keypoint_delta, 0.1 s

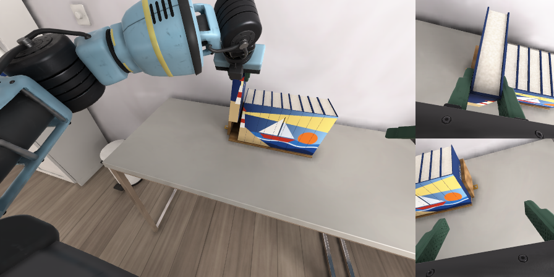R 425 199 215, 24 65 73, 95 0 -31, 110. L 96 177 475, 22 70 68, 95 -1 -30, 33. Base. Head 17 42. Camera 464, 0 67 74, 100 0 0

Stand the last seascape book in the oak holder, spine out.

R500500500 L504501498489498505510498499 B500500500
